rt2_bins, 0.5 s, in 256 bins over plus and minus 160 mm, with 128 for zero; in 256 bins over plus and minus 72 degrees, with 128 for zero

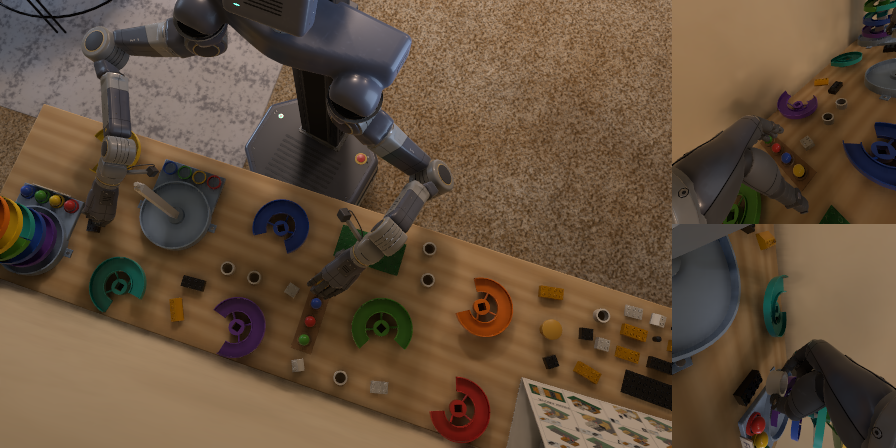R 602 -299 817, 35 -55 -76, 84 55 -1, 19, tips 15 23 124, 15 70 126, 6 45 63, -10 42 57, -22 41 51. L 432 332 881, 2 -27 -96, -97 23 -8, 96, tips 15 12 123, 21 -106 124, 4 -106 125, -13 -107 122, -28 -104 102. Base. Camera 579 442 2250, -19 -11 -98, -49 87 0

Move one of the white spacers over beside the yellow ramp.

0 77 122 111 128 129 122 245 128 128 128 128 128 128 128 128 128 128 128 128 128 128 128 128 128 128 128 128 128 0 128 128 128 128 128 128 128 128 128 128 128 128 128 128 128 128 128 128
